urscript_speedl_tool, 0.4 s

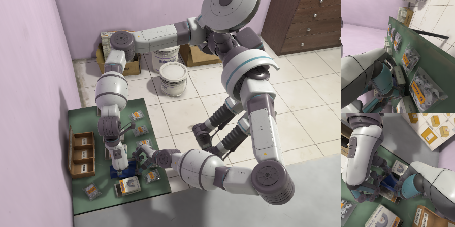R -191 1186 733, -7 95 30, 25 31 -92, 0, tips 20 49 154, 29 64 155, 5 63 154. L -137 1214 754, -69 70 -19, 26 0 -96, 40, tips 21 -16 148, 23 -98 145, 9 -56 78. Base. Camera 2036, 2 74 67, 100 -3 0

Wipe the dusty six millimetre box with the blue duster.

speedl(in_tool([0.017, -0.060, 0.019, 0.00, 0.00, 0.00]), a=5) # right
rq_move(255) # right
set_thumb([0.000, 0.000, 0.000]) # right
set_index([0.000, 0.000, 0.000]) # right
set_middle([0.000, 0.000, 0.000]) # right
speedl(in_tool([0.000, 0.000, 0.000, 0.00, 0.00, 0.00]), a=5) # left
rq_move(200) # left
set_thumb([0.000, 0.000, 0.000]) # left
set_index([0.000, 0.000, 0.000]) # left
set_middle([0.000, 0.000, 0.000]) # left
set_base([0.000, 0.000, 0.000])
